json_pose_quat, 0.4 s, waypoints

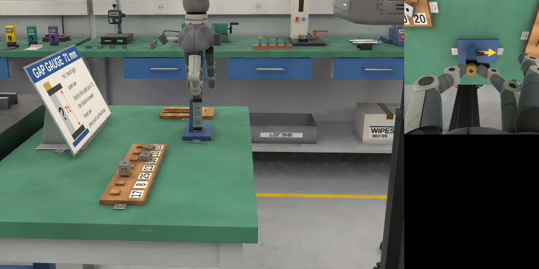R 522 -63 987, 0 0 -100, -7 -100 0, 18, tips 0 -22 175, 30 95 176, 0 19 177, -30 96 176. Base. Camera 441 1365 1298, 5 -95 -30, -100 -5 -1
{"arm": {"position": [0.522, -0.063, 0.987], "rotation": [0.001, -0.999, 0.036, -0.001], "gripper": 0.018, "thumb": [0.000, -0.022, 0.175], "index": [0.030, 0.095, 0.176], "middle": [0.000, 0.019, 0.177], "ring": [-0.030, 0.096, 0.176]}, "base": [0.000, 0.000, 0.000]}

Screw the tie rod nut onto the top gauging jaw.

{"arm": {"position": [0.521, -0.063, 0.987], "rotation": [0.000, -0.877, 0.481, -0.002], "gripper": 0.003, "thumb": [0.000, -0.010, 0.171], "index": [0.030, 0.095, 0.177], "middle": [0.000, -0.001, 0.169]}}
